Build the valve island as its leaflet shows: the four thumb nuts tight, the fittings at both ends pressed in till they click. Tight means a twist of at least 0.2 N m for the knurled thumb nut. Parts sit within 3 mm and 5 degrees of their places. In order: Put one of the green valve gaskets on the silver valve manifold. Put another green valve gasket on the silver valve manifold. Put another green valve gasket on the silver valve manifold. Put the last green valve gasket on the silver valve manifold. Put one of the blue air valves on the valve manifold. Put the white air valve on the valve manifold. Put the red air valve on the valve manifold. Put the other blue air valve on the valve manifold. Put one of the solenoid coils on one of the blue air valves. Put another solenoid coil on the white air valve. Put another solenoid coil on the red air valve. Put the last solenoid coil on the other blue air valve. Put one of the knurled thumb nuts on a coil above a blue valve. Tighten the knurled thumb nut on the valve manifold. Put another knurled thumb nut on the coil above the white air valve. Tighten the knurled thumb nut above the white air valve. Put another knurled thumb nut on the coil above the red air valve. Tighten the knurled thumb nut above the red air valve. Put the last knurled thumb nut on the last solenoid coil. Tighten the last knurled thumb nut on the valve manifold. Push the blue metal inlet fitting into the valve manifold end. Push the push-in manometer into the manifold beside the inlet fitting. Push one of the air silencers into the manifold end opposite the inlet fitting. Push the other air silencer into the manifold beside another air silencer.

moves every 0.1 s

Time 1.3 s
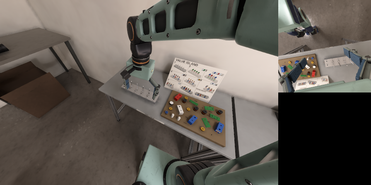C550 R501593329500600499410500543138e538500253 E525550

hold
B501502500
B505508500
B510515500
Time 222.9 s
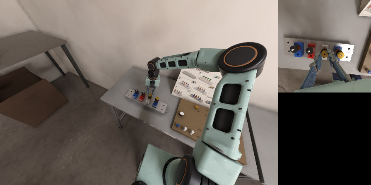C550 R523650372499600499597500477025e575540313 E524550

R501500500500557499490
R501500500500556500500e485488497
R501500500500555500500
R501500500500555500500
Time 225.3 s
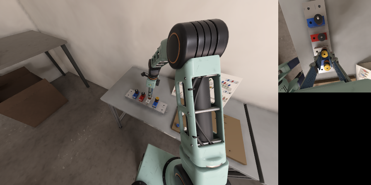C550 R523650372500600499549500587024e529524305 E524550

R500500499500553500500e487501498
R500500499500540500500
R500500499500525500514
R500500500500504500510
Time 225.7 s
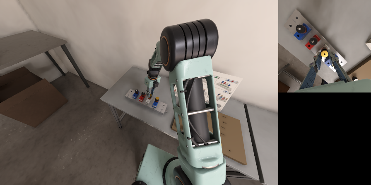C550 R523650372500600499585500553031e524524304 E524550

R500499500500486500500
R500500501500466500500
R499500500500451500500
R500500501500446500500
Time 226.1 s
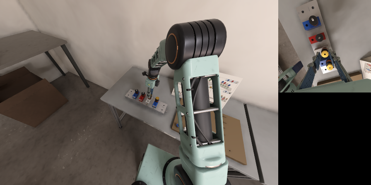C550 R523650372500600499544500590035e528524304 E524550

R501499500500445500500
R500500500500446500500
R500500500500446500500
R500500500500445500500
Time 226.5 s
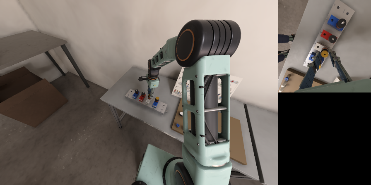C550 R523650372501600500464500593035e535523305 E524550

R500500500500445500500
R500500500499445500500e521503504
R500500500499445500500
R501500501500445501500
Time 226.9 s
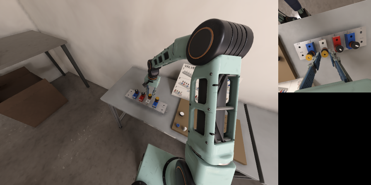C550 R523650372500600500407501536035e543524307 E524550

R500500500500445501500
R500500500500445500500
R500500500500446500500
R500500500500446500500
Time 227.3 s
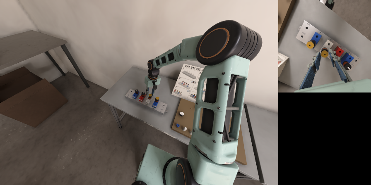C550 R523650372500600500410500456035e551526308 E524550

R500500500500445500500
R500501500500445500500
R500500500500446500500
R500500500500445500500e520510504
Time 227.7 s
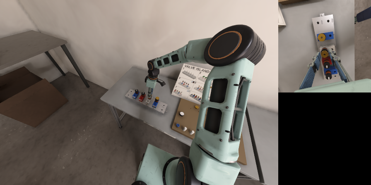C550 R523650372500600499472499404035e558529309 E524550

R500500500500445499500
R501501500500445500500
R500500500500445500500
R501500500500445500500
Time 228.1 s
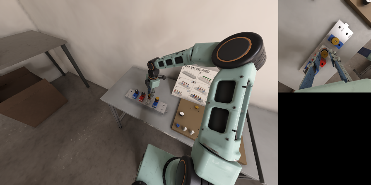C550 R523650372500600500552500414035e566533311 E524550

R500500500500445500500e518514504
R500501500500445500500
R500501500500445500500
R499500500500444500500
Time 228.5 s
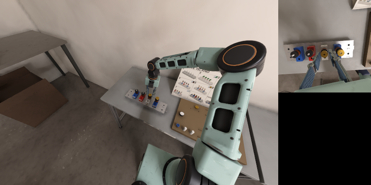C550 R523650372500600499598500481035e573539312 E524550

R500500500500449500500
R500500500500469500500
R500500500500489500500
hold
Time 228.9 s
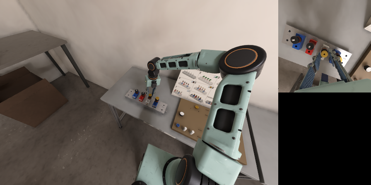C550 R523650372500600500598500520035e577542313 E524550

R500500500500500500482
hold
hold
hold
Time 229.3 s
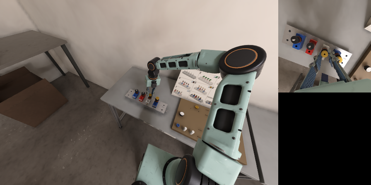C550 R523650372500600500598500520026e577542313 E524550

hold
hold
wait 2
R501500500500523500500e497496499
R501500500500546500500
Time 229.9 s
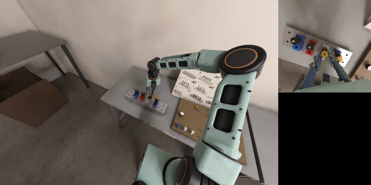C550 R523650372500600500600500507026e576542313 E524550

R501500500500555500500
R501500500500556500500
R501500500500556500500
R501500500500556500500
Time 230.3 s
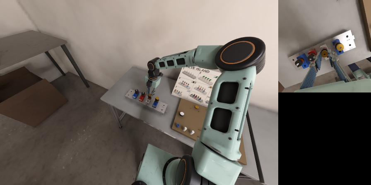C550 R523650372500600500573500431026e569536312 E524550

R501500500500556500500e485489497
R501500500500556499500
R501500500500556499500
R501500500500556500500
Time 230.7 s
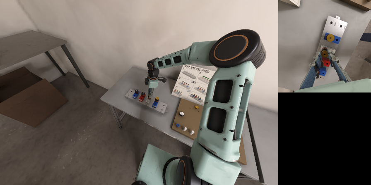C550 R523650372500600500499500400026e562531310 E524550

R501500500500557500500
R501500499500556500500
R501500499499556500500
R501500499499556500500
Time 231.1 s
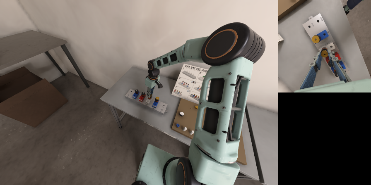C550 R523650372499600500425500434026e554527308 E524550

R501500499499556499500
R500500499499556499500e484496498
R500500499500556500500
R500500499500555500500
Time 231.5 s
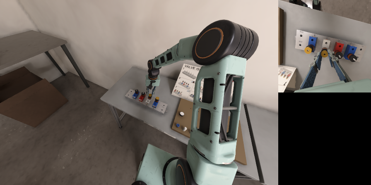C550 R523650372500600500401500511026e547525307 E524550

R500500499500555500500
R500500499500555500500
R500500499500555500500
R500500499500556500500
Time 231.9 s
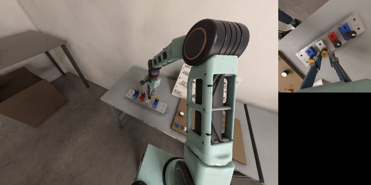C550 R523650372500600500432500574026e539524306 E524550

R500500499500556500500
R500500499500555500500
R500500499500555500500
R500500499500555500500
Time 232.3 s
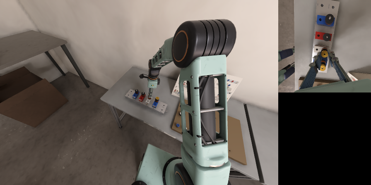C550 R523650372500600500520500598026e532523305 E524550

R500500499499555500500
R500500499499553499500e485502499
R500500499499541499500
R500499499500525500515
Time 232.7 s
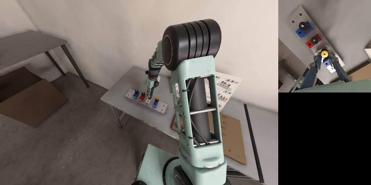C550 R523650372500600499577500564026e525524304 E524550

R500499499500504500508
R500500500500485500500
R500500501500466500500
R500500501500452500500
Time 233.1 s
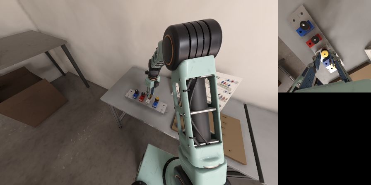C550 R523650372500600499569500572034e527524304 E524550

R500499501500446500500
R500500500500445500500
R500500500500444500500
R500500500500445500500
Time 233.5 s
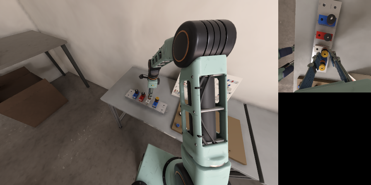C550 R523650372500600500495500600034e534523305 E524550

R500500500500444500500
R500500500500444500500
R500500500500444500500
R500500500499445500500e521504504
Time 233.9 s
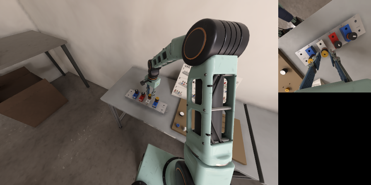C550 R523650372500600500422500562034e541524306 E524550

R500500500499446500500
R501500501500446500500
R500501500500446500500
R500500499500445500500
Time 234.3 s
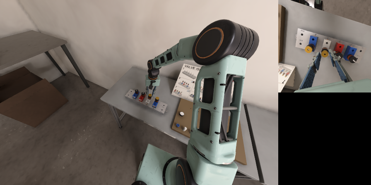C550 R523650372500600500401500485034e549526308 E524550

R500500500500445500500
R500500500500445500500
R500500500500446500500
R500500500500445500500
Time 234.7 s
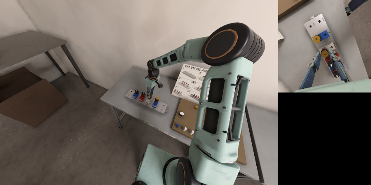C550 R523650372500600500444500417034e556528309 E524550

R500501500499445500500e521511505
R500500500500445500500
R501500501500445500500
R500500500500444500500
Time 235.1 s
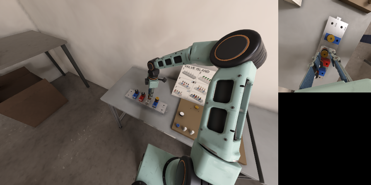C550 R523650372500600500513500401034e565532310 E524550

R500501500500445500500
R500501500500446500500
R500500500500446500500e517514504
R500500500500445500500
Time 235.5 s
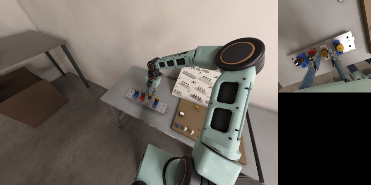C550 R523650372500600499587500451034e572538312 E524550

R501500500500444500500
R500500500500449500500
R499500500500469500500
R500501500500488500500
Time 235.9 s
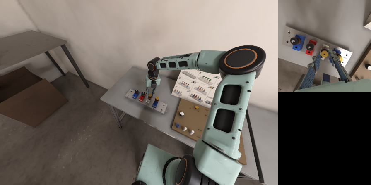C550 R523650372500600499598500518034e577543313 E524550

R500500500
R500500500500500500482
hold
hold
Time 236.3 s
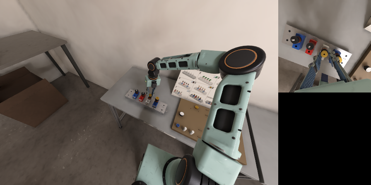C550 R523650372500600499598500520025e577543313 E524550

hold
hold
hold
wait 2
R501500500500523500500e497496499
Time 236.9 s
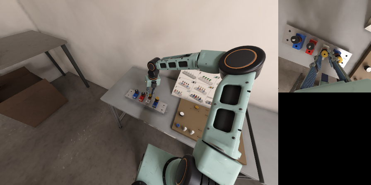C550 R523650372500600499598500520024e577543313 E524550

R501500500500546500500
R501500500500555500500
R501500500500556500500
R501500500500556500500
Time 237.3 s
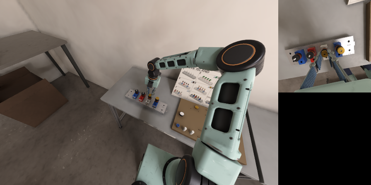C550 R523650372500600499585500448024e572538312 E524550

R501500500500556499500e484488496
R501500500500556499500
R501500500500556500500
R501500500500556500500
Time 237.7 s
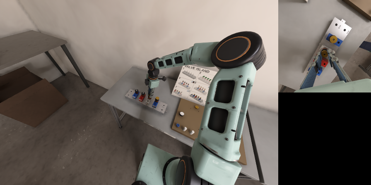C550 R523650372500600500519500402024e565532311 E524550

R501500500500555500500
R501500500500555500500
R501500500499556500500
R501500499499555499500
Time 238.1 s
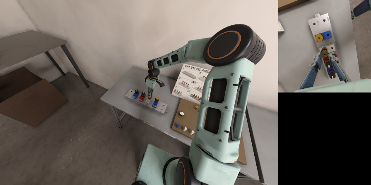C550 R523650372499600500441499419024e557528309 E524550

R500500499500556499500
R500499499500556500500e484494497
R500499499500555500500
R500499499500554500500
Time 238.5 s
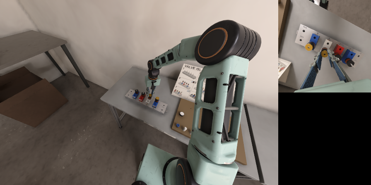C550 R523650372500600500401500490024e549525308 E524550

R500499499500555500500
R500499499500555500500
R500499499500556500500
R500499499500555500500
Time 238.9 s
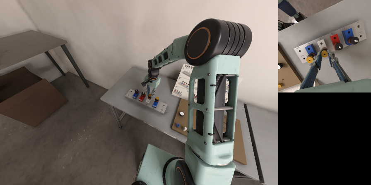C550 R523650372500600500426500567024e541524306 E524550

R500499499500555500500
R500499499500556500500
R500499499500555500500
R500499499500554500500e486500498
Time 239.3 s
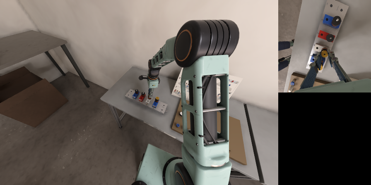C550 R523650372500600500499500600024e533523305 E524550

R500499499500555500500
R500499499500556500500
R500499499500552500500
R500499499500541500500
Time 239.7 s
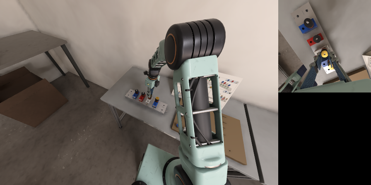C550 R523650372500600500572500570024e527524304 E524550

R500499499499525500515
R500499499499504500510
R500499499500485500500
R500500500500466500500
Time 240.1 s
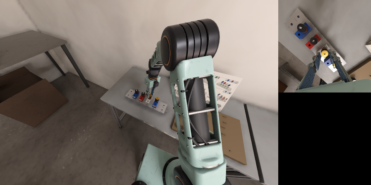C550 R523650372500600499579500561035e525524304 E524550

R500501501500451500500
R500500501500445500500
R500499500500445500500
R500500500500446500500
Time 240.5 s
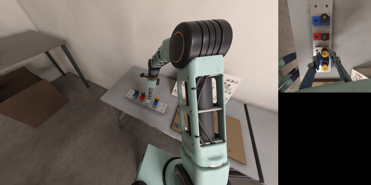C550 R523650372500600499514501599035e532523305 E524550

R500500500500446500500e521500503
R500500500500444500500
R501500500500444500500
R500500500500446500500
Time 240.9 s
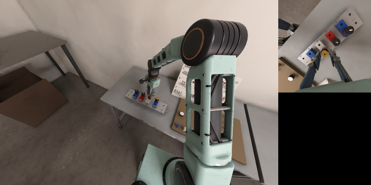C550 R523650372501600500437500577035e540524306 E524550

R500500500499445500500
R500500500499445500500
R500500500500445500500
R500500500500444500500
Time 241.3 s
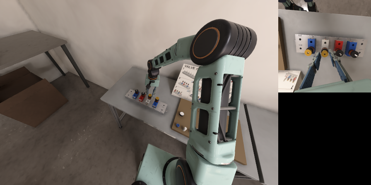C550 R523650372501600500401501516035e547525307 E524550

R500500500500445500500
R500500500500445500500
R500501500499444500500
R500501500499444500500e522510505
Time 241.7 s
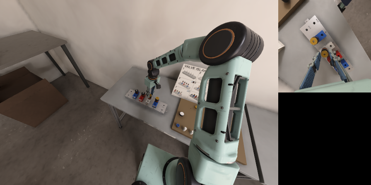C550 R523650372500600500429500429035e554527309 E524550

R501500501500445500500
R501500500500444500500
R500500500500445500500
R499500500500445500500
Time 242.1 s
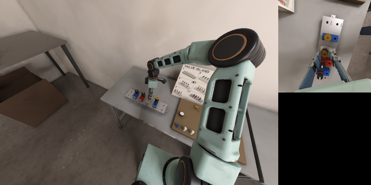C550 R523650372500600500505500400035e563531310 E524550

R500500500500445500500
R500500500500444500500
R500501500500444500500e519515504
R500500500500445500500
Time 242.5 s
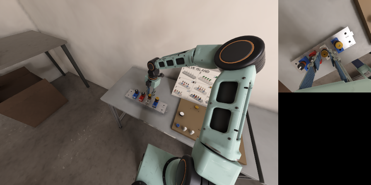C550 R523650372500600500577500436035e570537312 E524550

R500500500500449500500
R500500500500467500500
hold
hold
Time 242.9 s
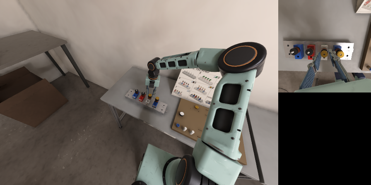C550 R523650372500600500598500481035e574540313 E524550

R500500500500500500479
R500500500
hold
hold
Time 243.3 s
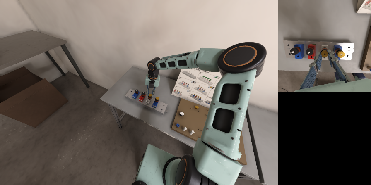C550 R523650372500600500598500481025e574540313 E524550

hold
hold
hold
hold
R501500500500523500500
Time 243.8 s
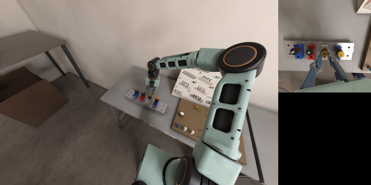C550 R523650372500600500597500477024e574540313 E524550

R501500500500545500500
R501500500500553500500e486488497
R501500500500553500500
R501500500500553500500
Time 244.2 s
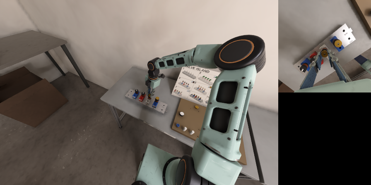C550 R523650372500600500553500415024e569535311 E524550

R500500500500553500500
R500500500500553500500
R500500500500553500500
R500500500500553500500e484492498
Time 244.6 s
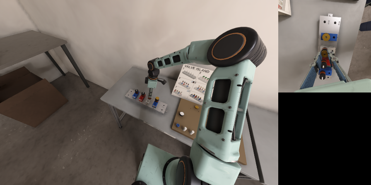C550 R523650372500600500476500403024e561530310 E524550

R500500500499553500500
R500500500499553500500
R500500500500553500500
R500500500500553499500
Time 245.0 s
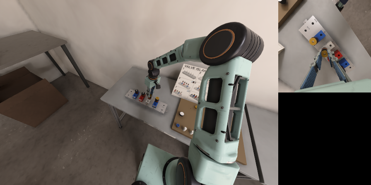C550 R523650372499600500419499441024e554527309 E524550

R500500500500553499500
R500500500500553500500
R500500500500553500500
R500500500500552500500
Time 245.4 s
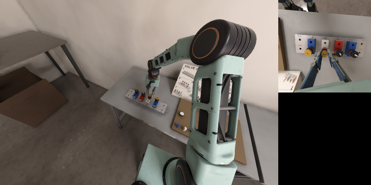C550 R523650372500600499403500526024e546525307 E524550

R500500500500553500500e486497497
R500500499500553500500
R500500499500553500500
R500500499500553500500
